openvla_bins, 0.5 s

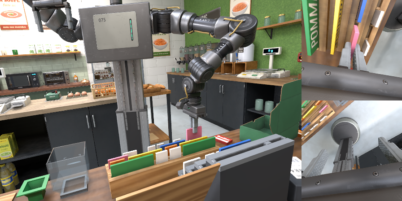R -377 -288 674, 8 97 23, -100 7 4, 110. L 198 134 785, 7 97 22, -36 -18 92, 7. Base. Camera 447, -8 -97 -23

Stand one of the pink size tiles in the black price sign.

128 128 128 128 128 128 255 114 111 46 129 128 127 0 128 128 128
